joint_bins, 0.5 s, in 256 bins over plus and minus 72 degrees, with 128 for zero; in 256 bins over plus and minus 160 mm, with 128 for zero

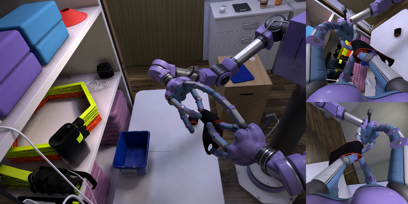R joints 59 9 65 132 -126 65, 720 -85 551, 0 98 -22, 98 5 20, 3, tips 0 -8 182, 116 0 177, 4 15 182, -115 0 177. L joints 59 0 67 120 -120 63, 721 -5 552, 1 -97 -23, -98 4 -20, 3, tips 0 9 182, 115 0 177, 3 -14 184, -116 0 177. Camera 1078 303 1140, -30 -66 -69, -83 54 -15

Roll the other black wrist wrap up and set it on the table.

122 129 131 130 133 220 0 128 128 128 128 128 128 128 128 128 128 128 128 122 129 130 132 133 220 0 128 128 128 128 128 128 128 128 128 128 128 128
